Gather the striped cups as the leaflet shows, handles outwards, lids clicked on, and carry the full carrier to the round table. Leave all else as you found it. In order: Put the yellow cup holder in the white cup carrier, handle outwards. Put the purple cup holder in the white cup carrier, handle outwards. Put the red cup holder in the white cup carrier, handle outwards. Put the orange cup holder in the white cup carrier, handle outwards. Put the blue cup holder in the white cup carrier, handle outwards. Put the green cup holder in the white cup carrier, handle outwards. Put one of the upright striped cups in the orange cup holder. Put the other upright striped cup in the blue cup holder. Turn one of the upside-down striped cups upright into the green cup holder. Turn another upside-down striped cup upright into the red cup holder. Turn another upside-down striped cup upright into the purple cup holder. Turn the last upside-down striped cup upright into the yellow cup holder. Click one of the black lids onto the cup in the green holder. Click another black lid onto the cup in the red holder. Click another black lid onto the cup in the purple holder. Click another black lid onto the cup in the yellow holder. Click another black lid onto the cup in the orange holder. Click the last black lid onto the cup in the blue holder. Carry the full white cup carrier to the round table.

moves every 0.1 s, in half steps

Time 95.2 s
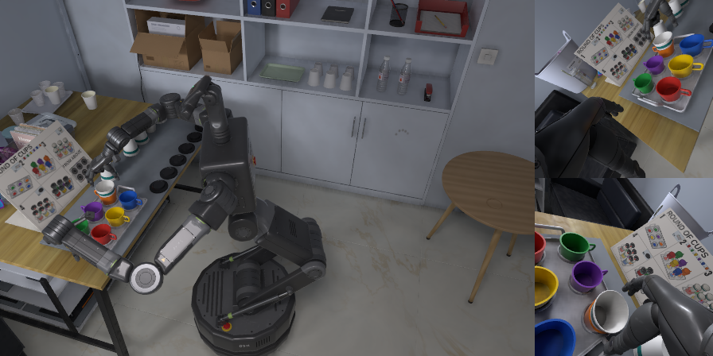C541 R327804596500600502405500470091t515494625i524600626m507600625r490541566l478539559e396758667 L330791490500600501568500427096t515512623i521394624m504394625r487393622l472396602e412772445

R514468592500506500500
R514488612500506500500e563484563
R516496619498506499500e570484561
R516498617498506499500e570486555
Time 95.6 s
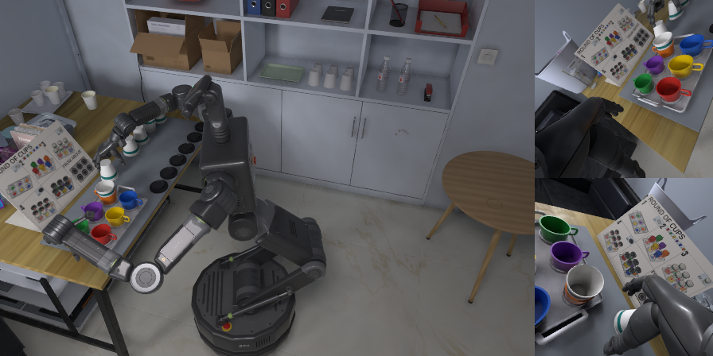C541 R330802618500600501403500474091t515494625i524600626m507600625r490541566l478539559e407755679 L331791490500600500568500427096t515512623i521394624m504394625r487393622l472396602e412772445

R516500619500506500500e571490549
R516500619500506500500e570488544
R515498616500506500500
R515498615500508500500
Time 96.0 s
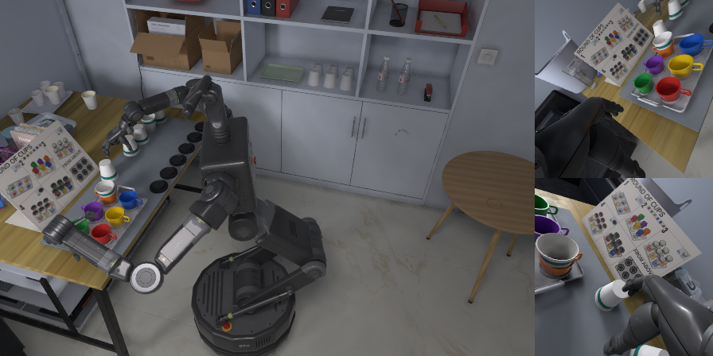C541 R333802642500600501402500479091t515494625i524600626m507600625r490541566l478539559e422752688 L331791490500600500568500427096t515512623i521394624m504394625r487393622l472396602e412772445

R515498615500508500500
R516500617500506500500
R516498617500506500500
R516498617500506500500
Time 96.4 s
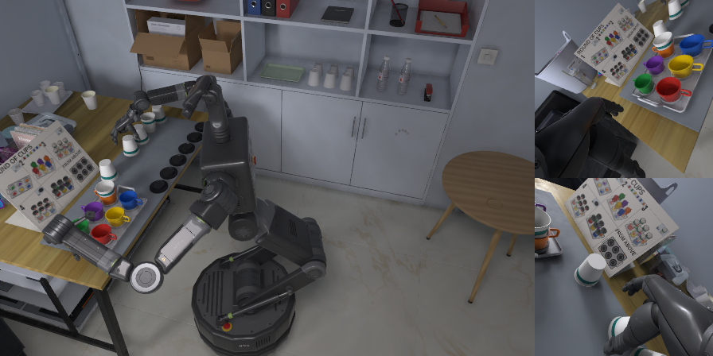C541 R336802666500600500401500483091t515494625i524600626m507600625r490541566l478539559e433750693 L331791490500600500568500427096t515512623i521394624m504394625r487393622l472396602e412772445

R515498616500506500500
R515498616500508500500
R515498616500508500500
R517498615500506500500
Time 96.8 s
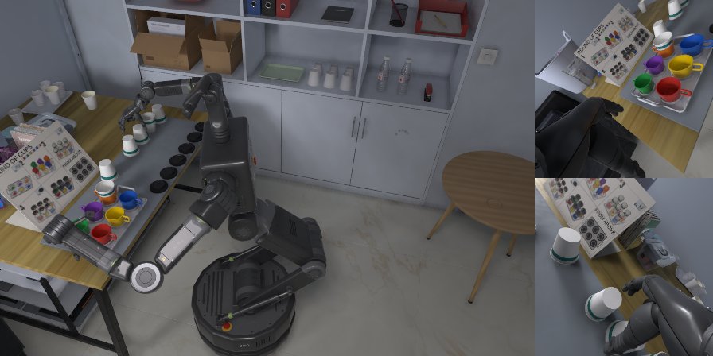C541 R338802690500600500401500488091t515494625i524600626m507600625r490541566l478539559e439749695 L331791490500600500568500427096t515512623i521394624m504394625r487393622l472396602e412772445

R517498615500506500500
R517498615502506501500
R515498615502506501500
R514498608500506500500
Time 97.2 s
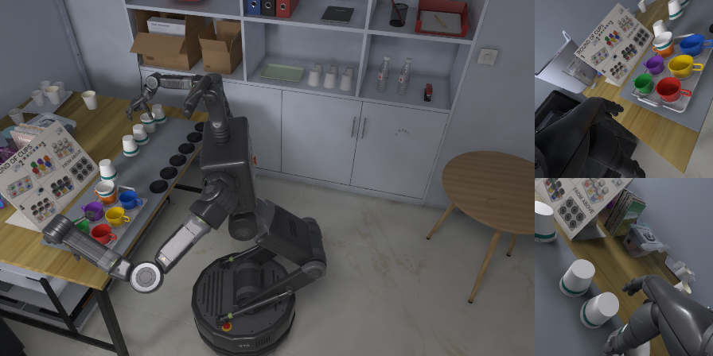C541 R341803713500600500400500492091t515494625i524600626m507600625r490541566l478539559e439750695 L330791490500600500568500427096t515512623i521394624m504394625r487393622l472396602e412772445

R513498599500506500500e471504492
R511496578502506501500e473498493
R509494558
R506496533
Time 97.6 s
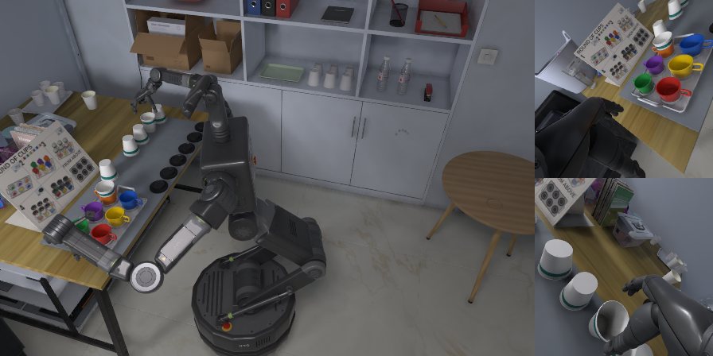C541 R343803728500600500400500495091t515494625i524600626m507600625r490541566l478539559e434750693 L331791490500600500568500427096t515512623i521394624m504394625r487393622l472396602e412772445

R504496512
R504498502
hold
hold
hold
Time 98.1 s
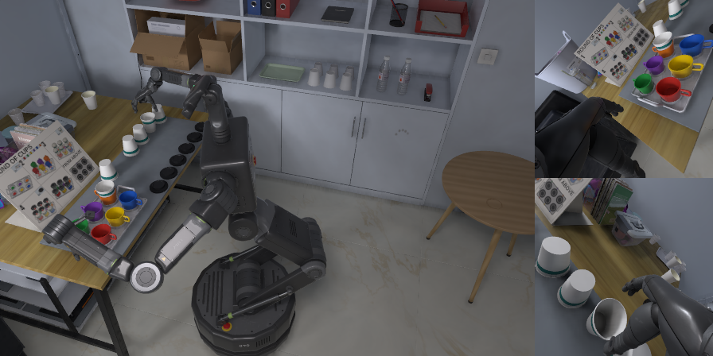C541 R343803729500600500400500495091t515494625i524600626m507600625r490541566l478539559e433750693 L331791490500600500568500427096t515512623i521394624m504394625r487393622l472396602e412772445

hold
R502494496
hold
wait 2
R503510499
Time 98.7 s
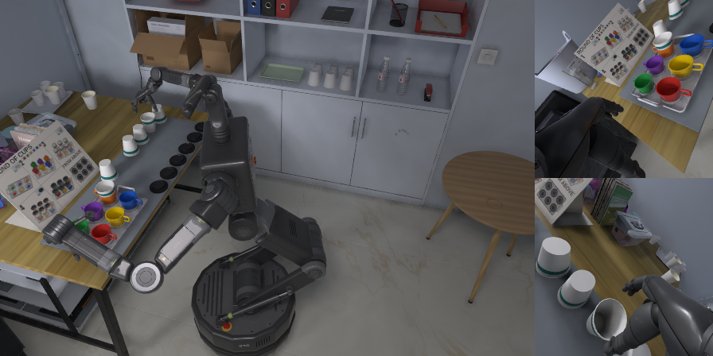C541 R343802729500600500400500495091t515494625i524600626m507600625r490541566l478539559e433750693 L331791490500600500568500427096t515512623i521394624m504394625r487393622l472396602e412772445

R503526499
R503542499
R503548499
R504544500
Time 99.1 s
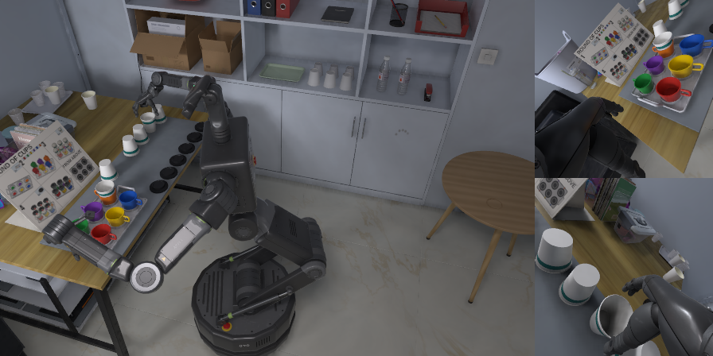C541 R343810729500600500400500495091t515494625i524600626m507600625r490541566l478539559e432752692 L330791490500600500568500427096t515512623i521394624m504394625r487393622l472396602e412772445

R503532497
R502516496500500500500
hold
R503496499
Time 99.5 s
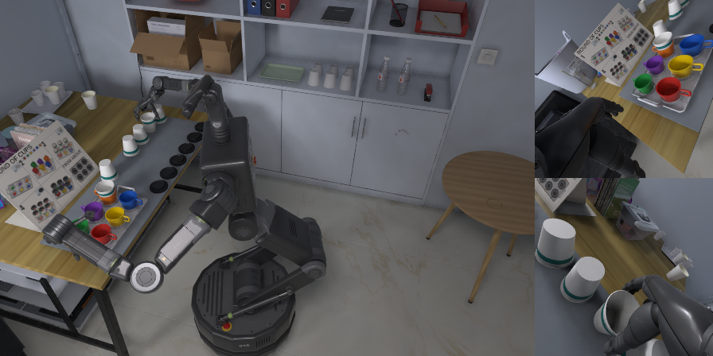C541 R344815729500600500400500495091t515494625i524600626m507600625r490541566l478539559e432754692 L330791490500600500568500427096t515512623i521394624m504394625r487393622l472396602e412772445

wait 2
Rt500505500i500495500m500495500
Rt500510500i500489500m500489500
Rt500510500i500489500m500489500
Rt500503500i500499500m500498500
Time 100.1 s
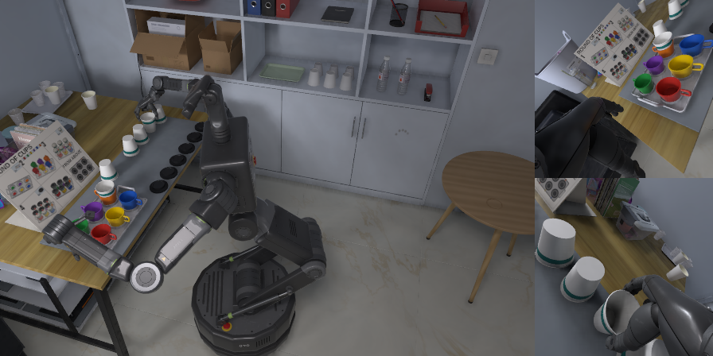C541 R344815729500600500400500495075t515501625i524591626m506592625r490541566l478539559e432754692 L331791490500600500568500427096t515512623i521394624m504394625r487393622l472396602e412772445

Rt500517499i499493500m500492499r500500498l501500498
Rt500502500i500498500m500498500r500499500l501500500
Rt500510500i500494500m500493499r500500499
Rt501525498i499488500m500487498r500500497l500500498
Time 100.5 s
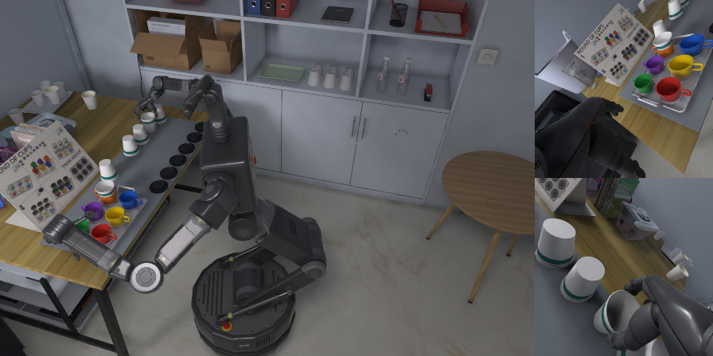C541 R344815729500600500400500495066t515506625i524588626m506588625r490540565l479539559e432754692 L331791490500600500568500427096t515512623i521394624m504394625r487393622l472396602e412772445

R501488498t502529497i499486500m499486498
R501470498t501522498i499490500m500489499r500500497
R501444498t501518498r500500497l501501498
R502420496t500511499i500494500m500493500l501501498
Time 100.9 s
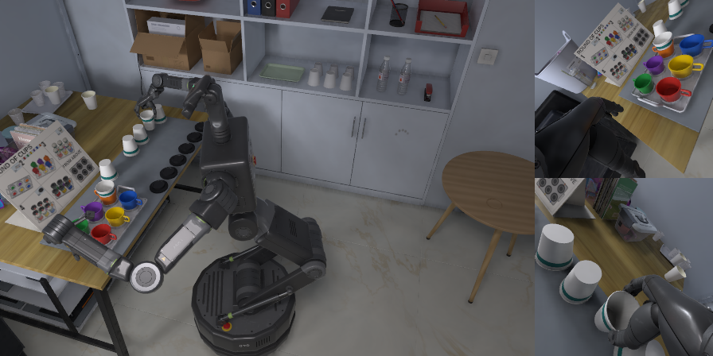C541 R343810729500600500400500495060t516511625i523585626m506586625r490540561l479540556e433752693 L330791490500600500568500427096t515512623i521394624m504394625r487393622l472396602e412772445

R503402488t500506500i500496500m500495500r500500497l500501498
R504394474500498500500t499503500i500498500m500497500l500500498
R505406446500496500500t499501500i500499500m500498500r500501498l500500498
R507438414500492500500t499500500i500500499m500499500
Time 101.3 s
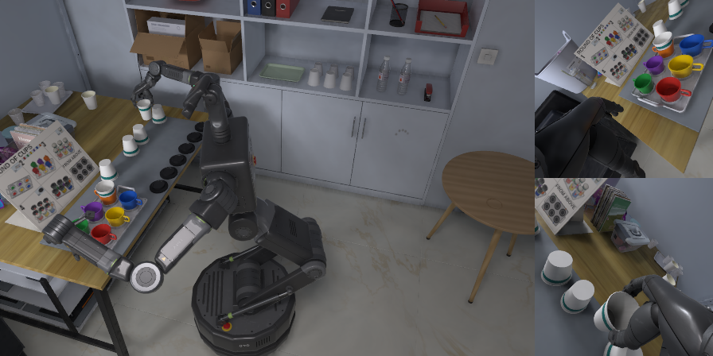C541 R344791724500600500400500494060t515510625i524585626m507585625r491540558l479540553e437748694 L331791490500600500568500427096t515512623i521394624m504394625r487393622l472396602e412772445

R507468390500490500500t500499500i500501500r499501501l500500501
R508486382498490499500t500499500m500501500r499500502
R507494378498490499500t501500500i500499500m500499500r500500503l500499502
R509496378498490499500r500500503l500499502
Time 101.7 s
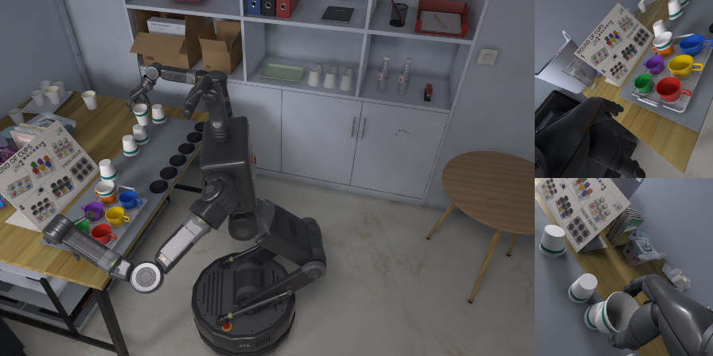C541 R345787702500600500401500487062t515508625i524586626m507585626r490541560l478540554e445746696 L331791490500600500568500427096t515512623i521394624m504394625r487393622l472396602e412772445

R509496378498488499500r500500503l501499502
R508494380500488500500t499500500l501500502
R507496378500490500500r500500502
R507496378500490500500l500500501
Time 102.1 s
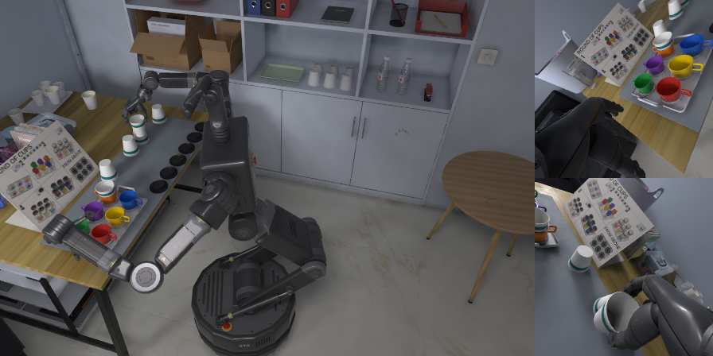C541 R346787677500600501402500480062t515507625i524585625m507585626r490541563l479540557e446746696 L331791490500600500568500427096t515512623i521394624m504394625r487393622l472396602e411772445

R508496380498490499500l500500501
R508494380498490499500
R508494380498490499500e463500495
R508494380500488500500r500499501l500500501
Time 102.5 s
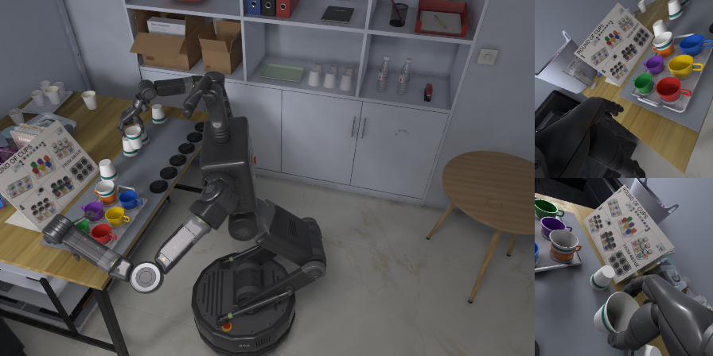C541 R348786656501600500403501474063t515507625i524585625m507585626r490541564l479539558e440747695 L330791490500600500568500427096t515512623i521394624m504394625r487393622l472396602e411772445

R508494380499488502500
R508498380498490499500 L503498499
R508496380498490499500
R509496378500490500500
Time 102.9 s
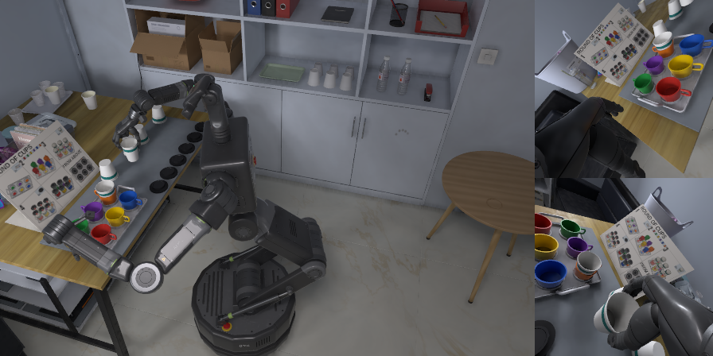C541 R349786629501600500406500466063t515507625i524585625m507585626r490540565l478539559e428748691 L331791490500600500568500427096t515512623i521394624m504394625r487393622l472396602e412772445

R509496378500490500500t500501500e420502463
R508496380500490500500e417500455
R508496380499488502500e416500448
R508498380499488502500
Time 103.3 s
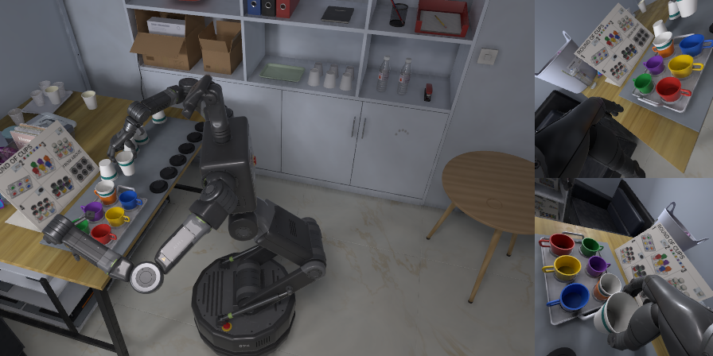C541 R350786604500600500409500459063t515507625i524585625m507585626r490540565l478539559e412749682 L331791490500600500568500427096t515512623i521394624m504394625r487393622l472396602e412772445

R508510393500490500500t501501500
R507528410500492500500
R507542436
R504540465
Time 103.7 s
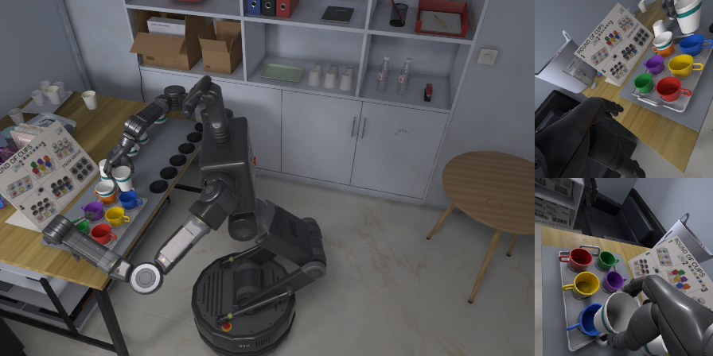C541 R351791586500600500411500454063t515506625i524585625m507585626r490540565l478539559e399752672 L331791490500600500568500427096t515512623i521394624m504394625r487393622l472396602e412772445

R502528484497498501500
Rt499502500
hold
hold
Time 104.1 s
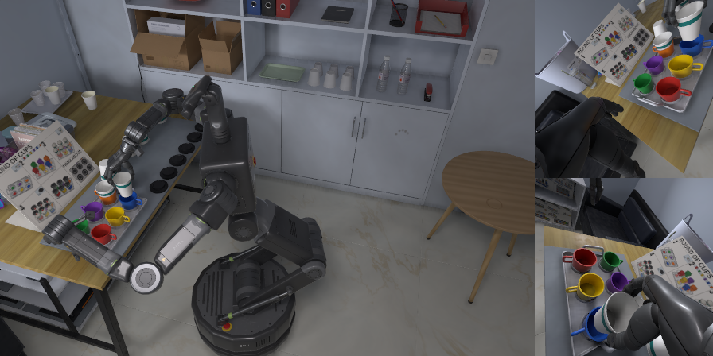C541 R351794583500600499411500453063t515506625i524585625m507585626r490540565l478539559e398754670 L331791490500600500568500427096t515512623i521394624m504394625r487393622l472396602e412772445

hold
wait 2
R503500503t500501500
R502500505
hold
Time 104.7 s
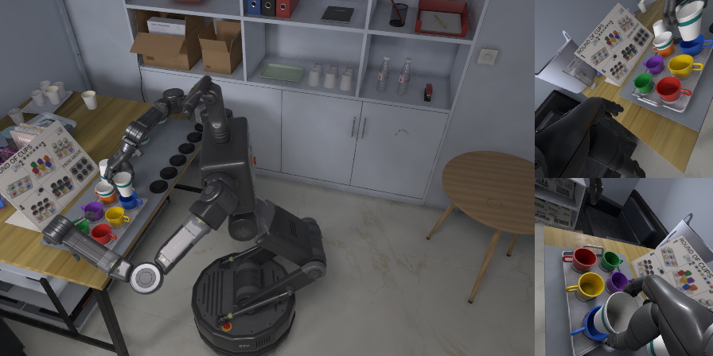C541 R352795584500600499411500453064t515506625i524585625m507585626r490540565l478539559e398754671 L331791490500600501568500427096t515512623i521394624m504394625r487393622l472396602e412772445

hold
hold
R503514499502500501500
R503532497504500502500t501502500
R505546498
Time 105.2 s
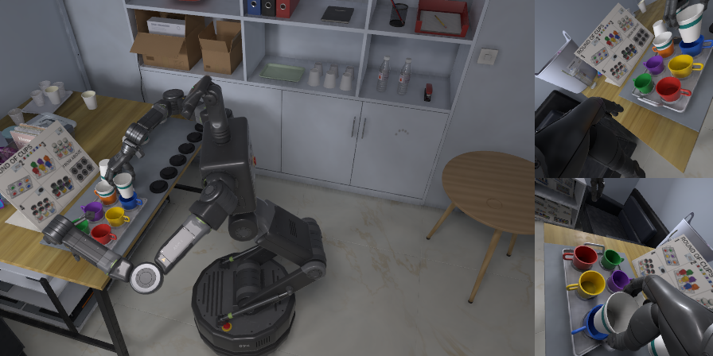C541 R352798584500600500411500454064t515506625i524585625m507585626r490540565l478539559e398756670 L331791490500600500568500427096t515512623i521394624m504394625r487393622l472396602e412772445

R503550499502500501500e502518496
R502550501
R502546501t500502500
R504540500
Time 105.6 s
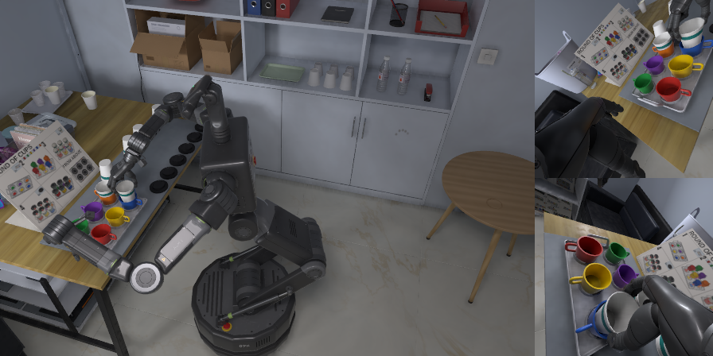C541 R352808584499600501411500454063t515506625i524585625m507585626r490540565l478539559e399760670 L331791490500600500568500427096t515512623i521394624m504394625r487393622l472396602e412772445

R503532499
R502518501
hold
hold
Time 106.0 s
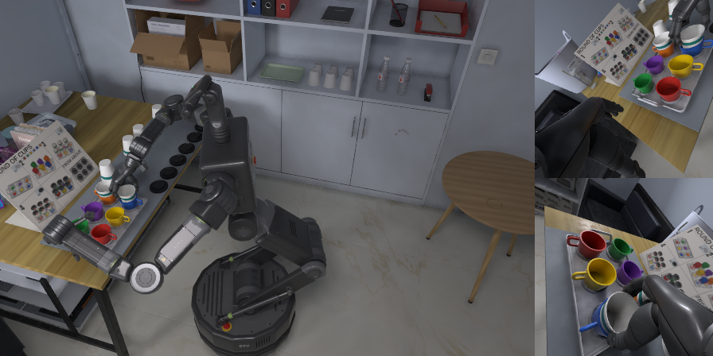C541 R352813584499600501411500454063t515506625i524585625m507585626r490540565l478539559e399762670 L331791490500600501568500427096t515512623i521394624m504394625r487393622l472396602e412772445

hold
Rt500501500
Rt500501500m500499500
Rt500499500i500501500m500501500
Rt500498500i500502500m500502500
Rt500497500i500503500m500503500
Rt500497500i500504500m500503500
Rt500492500i500510500m500510500
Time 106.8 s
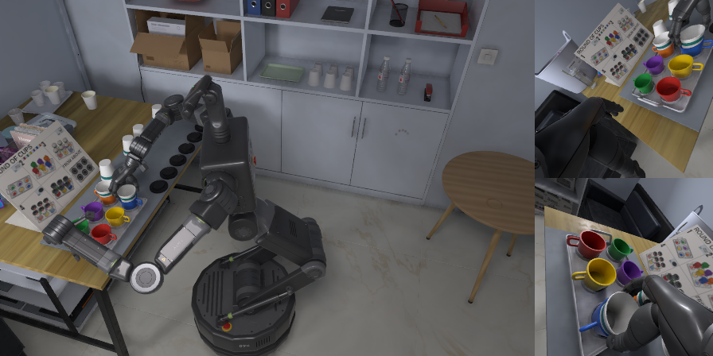C541 R352813584499600501411500454071t515503625i524589625m507589626r490540565l478539559e399762670 L331791490500600500568500427096t515512623i521394624m504394625r487393622l472396602e412772445

Rt500490500i500511500m500512500r500500501l500500501
Rt500493500i500508500
hold
R502488501i500501500
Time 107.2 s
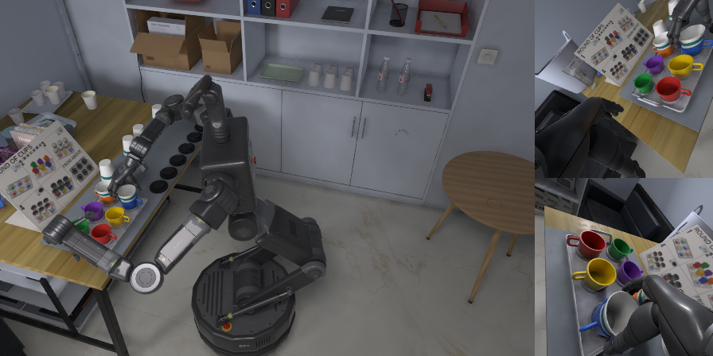C541 R352813584499600501411500454091t515494625i524599626m507599626r490540566l478539560e399762670 L331791490500600500568500427096t515512623i521394624m504394625r487393622l472396602e412772445

R502472501
R494454510500508500500
R480444528500520500500
R463450554500534500500
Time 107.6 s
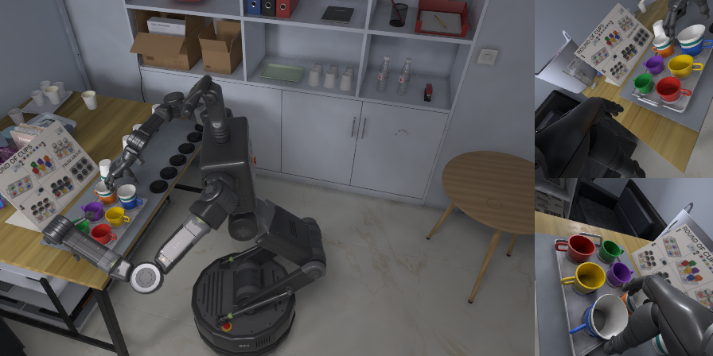C541 R349804587499600501408500462091t515494625i524600626m507600626r490540566l478539560e399759671 L331791490500600501568500427096t515512623i521394624m504394625r487393622l472396602e412772445

R448468574500546500500e509478515
R439488585500554500500e508486512
R436496586500556500500e506494507
R436498586500556500500e503498503
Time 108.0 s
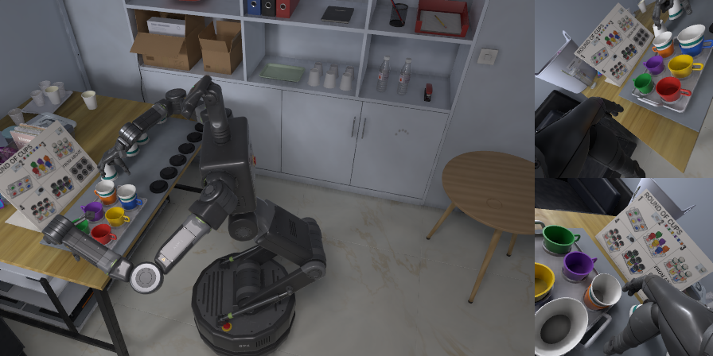C541 R336802604500600501400500498091t515494625i524600626m507600626r490540566l478539560e401756673 L331791490500600500568500427096t515512623i521394624m504394625r487393622l472396602e412772445

R438498587500556500500e497498497
R437500589500558500500e492500492
R436500586499558502500e488500488
R440504581501554503500
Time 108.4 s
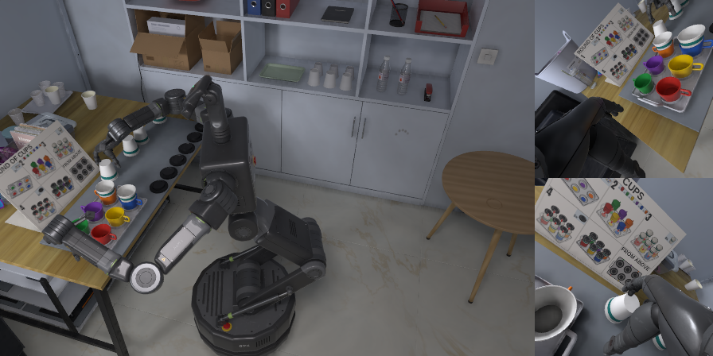C541 R323802622501600500407501537091t515494625i524600626m507600626r490540566l478539560e400756672 L331791490500600500568500427096t515512623i521394624m504394625r487393622l472396602e412772445

R445504575502548501500
R456502560502540501500
R469502543500530500500
R484502524499516502500
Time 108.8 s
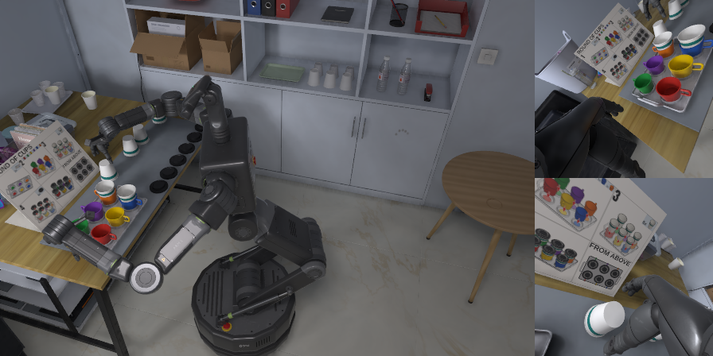C541 R315803632501600500419501558091t515494625i524600626m507600626r490540566l478539560e397756669 L330791490500600500568500427096t515512623i521394624m504394625r487393622l472396602e412772445

R493500512
R501498503502502501500
hold
hold
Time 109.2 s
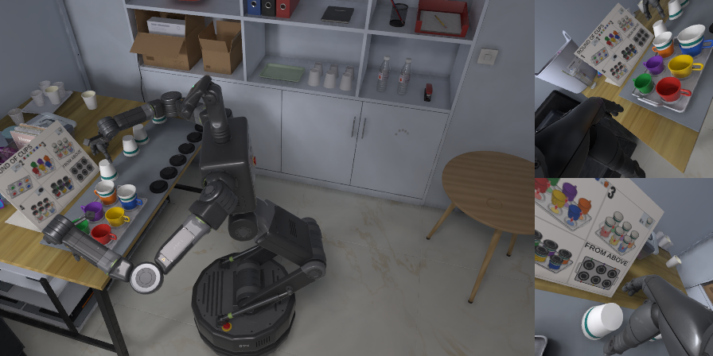C541 R314803634501600500421500561091t515494625i524600626m507600626r490540566l478539560e396757668 L331791490500600500568500427096t515512623i521394624m504394625r487393622l472396602e412772445

hold
hold
R501496498
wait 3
R502512501499500502500t500504500i500495500m500496500
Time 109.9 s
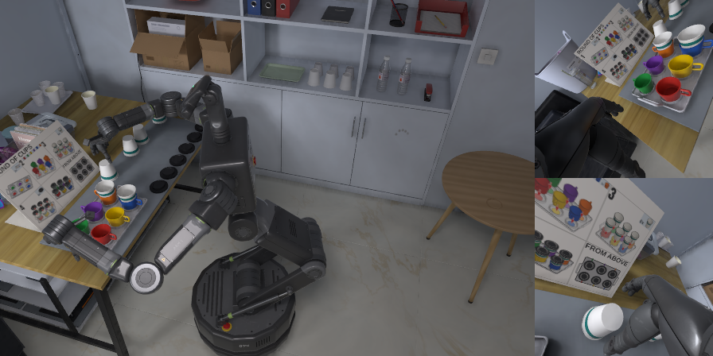C541 R314803633501600500421500561091t515494625i524600626m507600626r490540566l478539560e396756668 L331791490500600500568500427096t515512623i521394624m504394625r487393622l472396602e412772445

R502528501
R501544503i500496500m500496500
R502550501t500503500i500498500m500497500
R502546501t500503500i500498500e502514496
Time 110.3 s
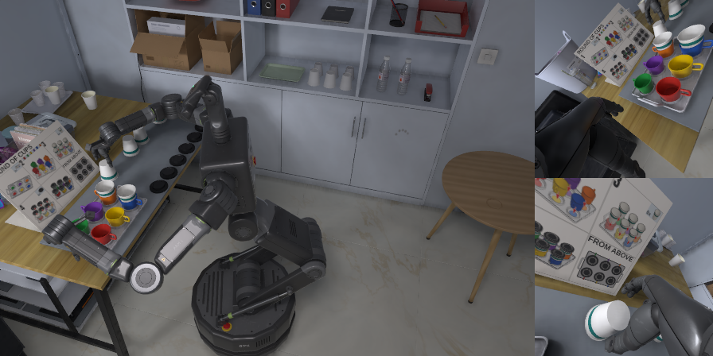C541 R314811634500600500421500561081t515498625i524594626m507595626r490540566l478539560e397760668 L331791490500600500568500427096t515512623i521394624m504394625r487393622l472396602e412772445

R503534499t500515501i499492501m500493500r500501498l501500498
R502514501t500499500i500501500m500500499r500500501l501500500
Rt500508500i500496500m500495499r500500499l500500499
Rt500494499i500504499m500503500r500500501l500500501
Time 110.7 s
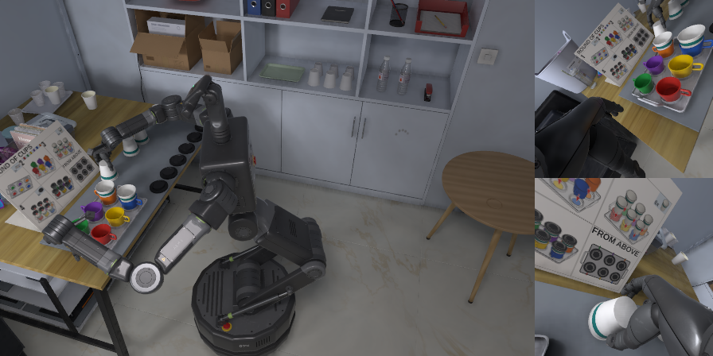C541 R314816634500600500421500561071t515505625i523591626m506591625r490540565l479539559e397761667 L331791490500600500568500427096t515512623i521394624m504394625r487393622l472396602e412772445

hold
hold
hold
Li501500500r500508501l500501501
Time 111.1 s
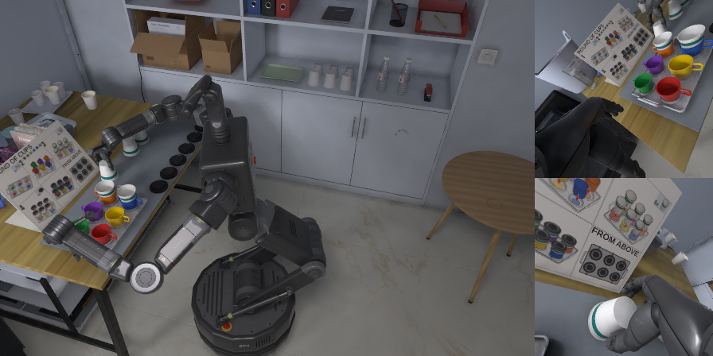C541 R314816634500600500421500561077t515501625i523593625m507593625r490540566l479539559e397761667 L331791490500600500568500427096t515512623i521394624m504394625r487393622l472396602e412772445

Li502500500m501500500r500538496l502520507
Li502500500m502500500r502562471l505552498
Lr502552450l507562471
Lr503524452l505539452
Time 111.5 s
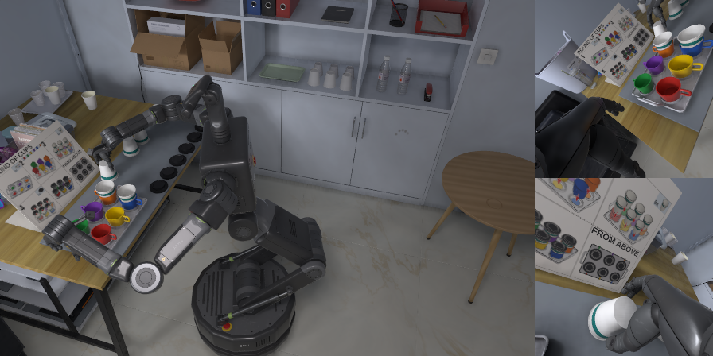C541 R314816634500600500421500561078t515501625i523594625m507593625r490540566l479539559e397761667 L331791490500600500568500427096t515512623i523394624m506394625r490459582l478459587e412772445

Ll501512463
Ll500499484
Ll501500498
Rt500505500i500494500m500494500 Lt500495501i500505501m500505500l501499498
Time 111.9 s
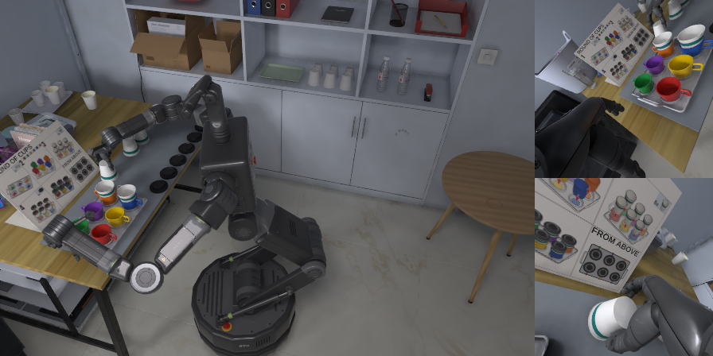C541 R314816634500600500421500561077t515501625i523593625m507593625r490540566l479539559e397761667 L331791490500600500568500427096t515512623i523395624m506394625r490460567l479462562e412772445

Rt500510500i500488500m500489500
Rt500511500i500487500m500488500
Rt500509500i500495500m500495500
Rt500503500i500497500m500496500
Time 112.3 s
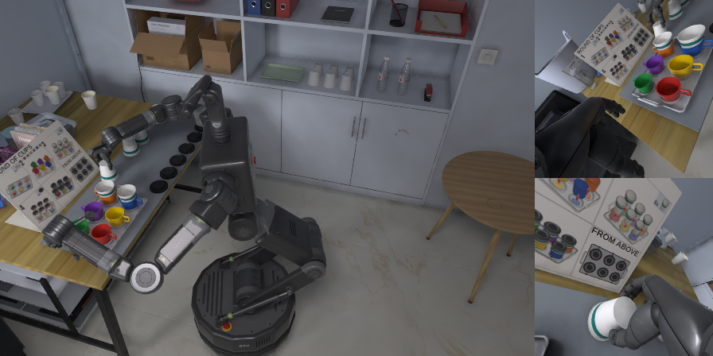C541 R314816634500600500421500561055t515512625i523581625m506582625r490540566l479539559e397761667 L331791490500600500568500427093t515507624i523400625m506399625r490460566l479461560e412772445

Rt500498500i500499500m500499500
Rt500513498i500492499m500492498r500500499l500500499
Rt502530494i499485498m499486496r500500497l500500497
Rt503536491i499482497m499483495
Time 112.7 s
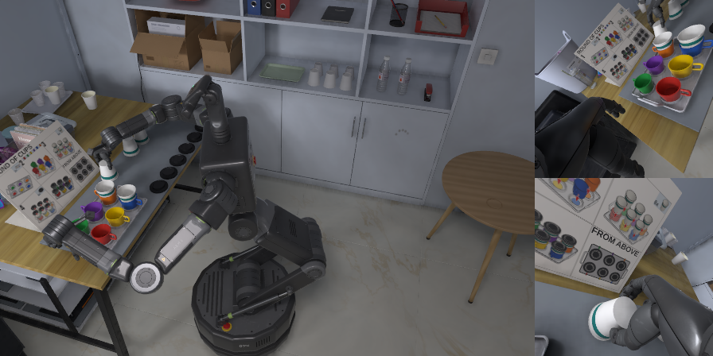C541 R314816634500600500421500561050t515514624i524579625m506579625r490540565l479539558e397761667 L331791490500600500568500427093t515507624i523400625m506399625r490460566l479461560e412772445

Rt502527494i499486498m500486497r500500497l501501497
R502490501t501521496m500488498r500500497 L502496505498496499500
R502474501t501513498i499491499m500492499l501501498 L503496514493490495500
R502450501t500509499i499494499m500495499r500500497l500500498 L501494529489482489500
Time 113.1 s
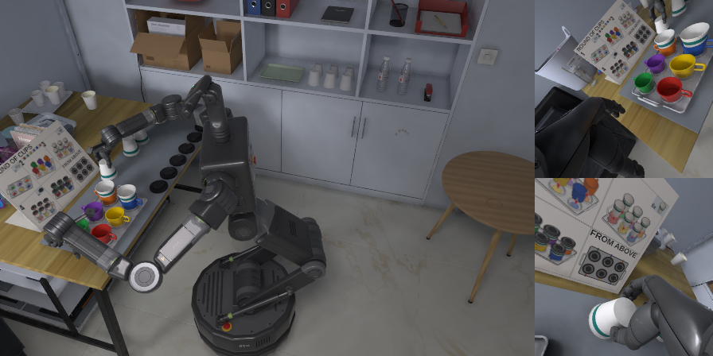C541 R314813634500600500421500561044t515517624i523576625m506576625r490540561l479541555e397761668 L331791492502600498572497430093t515507624i523400625m506399625r490460566l479461560e411772446

R503426499t500505500i500496500m500497500l500500498 L500492541486472486500
R503408497495504496500t500503500i500498500m500498500r500501497l500500498 L501490555484464480500
R508400492489510489500t500502500i500499500m500499500e486456492 L502490559484460476500
R512408488482518480500t500501500r499501500 L500490563484456472500
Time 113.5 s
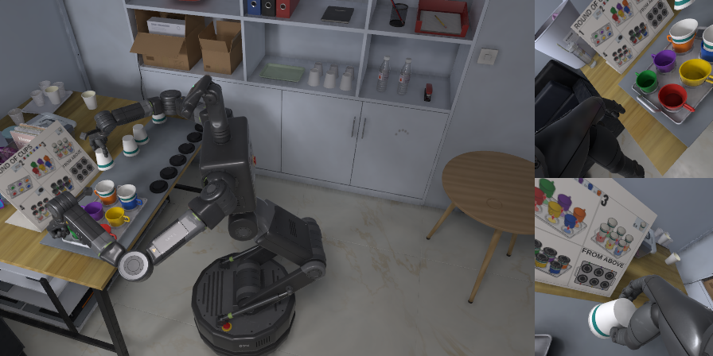C541 R315795633504600495424507564046t515515624i523576625m506577625r490541558l479541552e396754668 L331789502519598490585478452093t515507624i523400625m506399625r490460566l479461560e402768453

R518430482477524473500m500501500r500500502l500500502 L500490563486456470500
R522452479469528470500t501500500i500499500r500500503 L500490563488456471500
R524464478467530471500i500501500r500500503l500499503 L501490561489456469500e450464573
R525474480466530473500r500500503 L501490561491456468500e456454570
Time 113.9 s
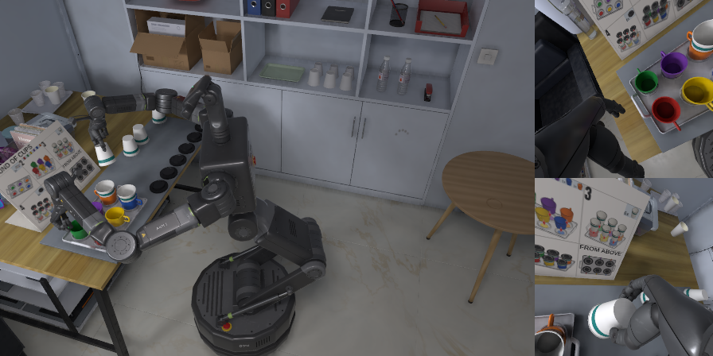C541 R320786627521594472442535573048t516514624i523577625m506578625r490541561l478540555e391749663 L332787515543590492588456482093t515507624i523400625m506399625r490460566l479461560e391763468

R525478480465530475500l501499502 L502490559496456468500e462446565
R525482480462530476500t500501500i500498500m500498500r500500502l501500502 L502492557499456467500e471450564
R526486478462530478500e504498506 L502492557500456468500e475448565
R528490479461528479500l500500501e511498515 L502492557504456469500e480454563
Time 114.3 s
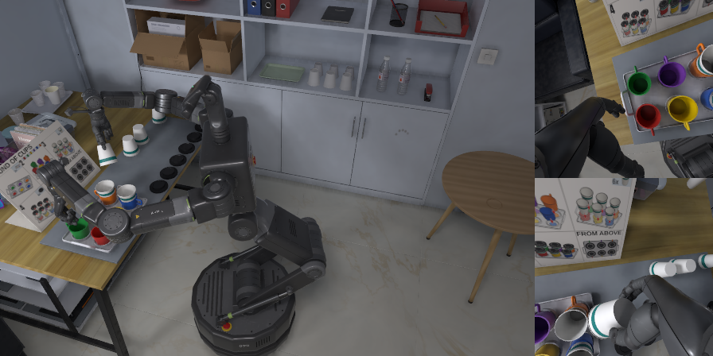C541 R324783623526581447462559571048t516514625i524577625m506577625r490541563l479540557e391749663 L332786526561579505579439505093t515507624i523400625m506399625r490460566l479461560e385752481

R529490482459528483500i500499500m500499500r500499501e517508522 L503492555506456470500e484462560
R530492480459530485500t499501500 L504494554509456469500e488470560
R529494477456530486500l500500501 L504494554510454470500e490478556
R530492475457530489500 L504492554514454471500e495492548
